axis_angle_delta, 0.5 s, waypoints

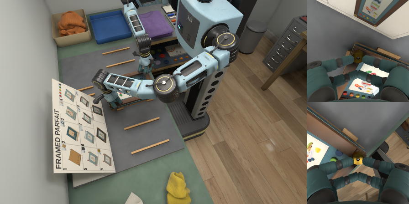R 297 -73 832, -6 8 -100, -79 -62 0, 15, tips 19 -15 107, 19 16 107, -19 5 107, -19 -5 107. L 545 87 832, -8 -4 -100, 38 -92 0, 15, tips 19 16 107, 19 -15 107, -19 -4 108, -19 5 107. Base. Camera 510 644 1636, -18 -51 -84, -94 34 -1

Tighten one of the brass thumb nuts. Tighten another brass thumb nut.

right position: 1.1 0.4 -0.2; rotation: 0.00 0.00 -1.00 35.8; gripper: 0.0; thumb: 0.0 0.9 -0.6; index: 0.0 -1.5 -1.1; middle: 0.0 -1.3 -1.2; ring: 0.0 1.4 -1.2
left position: -0.2 1.1 -0.3; rotation: 0.00 0.01 -1.00 35.7; gripper: 0.0; thumb: 0.0 -1.0 -0.6; index: 0.0 1.5 -1.1; middle: 0.0 1.5 -1.3; ring: 0.0 -1.4 -1.2
base: 0.0 0.0 0.0
